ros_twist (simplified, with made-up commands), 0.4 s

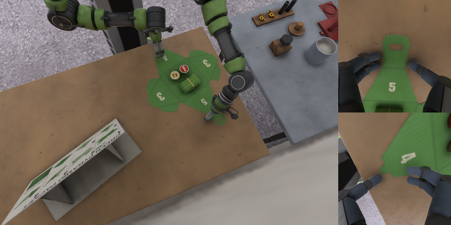R 243 -5 776, 23 -8 -97, 91 -32 24, 48, tips 0 -33 129, 12 32 131, -12 32 131. L 663 14 768, 9 1 -100, 1 -100 0, 57, tips 0 38 136, 12 -37 137, -12 -37 137. Base. Camera 733 -329 1655, -22 19 -96, 61 79 2

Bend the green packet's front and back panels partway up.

right_twist: {linear: {x: 0.002, y: 0.000, z: -0.009}, angular: {x: 0.00, y: 0.00, z: 0.00}}
right_gripper: {position: 0.048}
right_thumb: {thumb_x: 0.000, thumb_y: 0.000, thumb_z: 0.000}
right_index: {index_x: 0.000, index_y: 0.000, index_z: 0.000}
right_middle: {middle_x: 0.000, middle_y: 0.000, middle_z: 0.000}
left_twist: {linear: {x: 0.001, y: 0.001, z: -0.012}, angular: {x: 0.00, y: -0.01, z: 0.00}}
left_gripper: {position: 0.037}
left_thumb: {thumb_x: 0.000, thumb_y: -0.034, thumb_z: -0.017}
left_index: {index_x: 0.000, index_y: 0.027, index_z: -0.017}
left_middle: {middle_x: 0.000, middle_y: 0.030, middle_z: -0.017}
cmd_vel: {linear: {x: 0.000, y: 0.000}, angular: {z: 0.000}}
